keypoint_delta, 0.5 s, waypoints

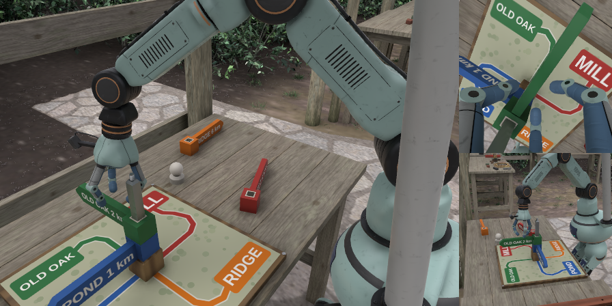R -252 501 636, -14 98 -11, 56 17 81, 50, tips 0 -35 146, 27 16 145, -27 16 145. Base. Camera 1434, 0 52 85, 100 -1 0

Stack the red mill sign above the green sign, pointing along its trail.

R589487555485504511423477566t500496501i507504502m492504501
